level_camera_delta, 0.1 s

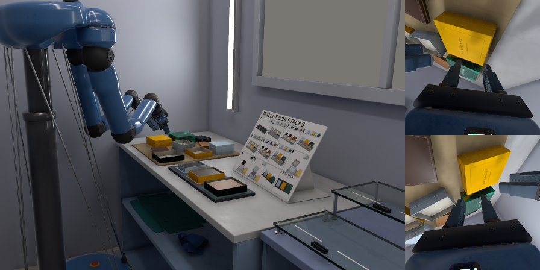R -201 401 1990, 22 76 61, -61 -38 70, 39. L -259 416 2097, 61 79 -1, -37 30 88, 51. Base. Camera 513, 0 21 98, 100 -1 0

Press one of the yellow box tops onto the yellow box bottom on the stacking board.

R492511520502499500500 L500500500 B500500500
